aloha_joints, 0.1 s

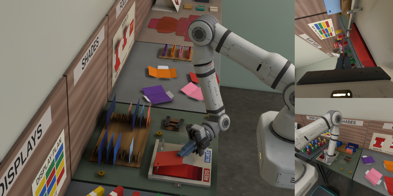R joints 20 65 137 109 84 78, 443 85 80, 57 79 -22, -26 -8 -96, 2. Torso joints 603. Base. Camera 413 1366 1067, 11 -85 -51, -99 -16 5
[0.346, 1.139, 2.394, 1.907, 1.467, 1.359, 0.02, 0.603, 0.000, 0.000, 0.000]

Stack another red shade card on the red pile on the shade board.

[0.345, 1.146, 2.391, 1.910, 1.470, 1.355, 0.00, 0.603, 0.000, 0.000, 0.000]
